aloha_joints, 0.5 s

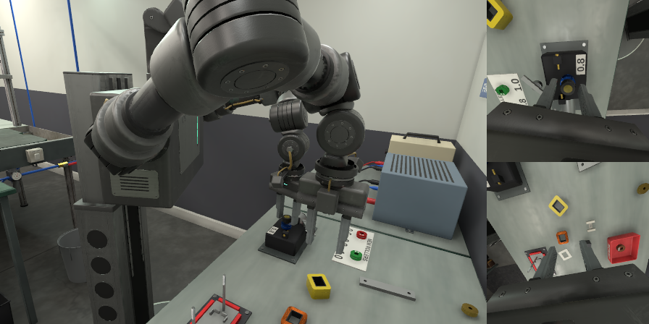R joints 128 41 -121 117 -74 23 97, 468 -306 177, 0 0 -100, 90 -43 0, 44. L joints 108 -9 -105 99 -70 15 66, 423 -55 87, 0 0 -100, -74 67 0, 41. Torso joints 647. Base. Camera 340 -759 466, -6 95 -30, 100 8 4
[1.888, -0.150, -1.829, 1.735, -1.218, 0.259, 1.159, 0.37, 2.233, 0.723, -2.105, 2.047, -1.290, 0.396, 1.693, 0.40, 0.647, 0.000, 0.000, 0.000]

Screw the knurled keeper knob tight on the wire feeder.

[1.902, -0.156, -1.846, 1.733, -1.198, 0.270, 1.852, 0.01, 2.232, 0.723, -2.105, 2.047, -1.289, 0.396, 1.692, 0.40, 0.647, 0.000, 0.000, 0.000]
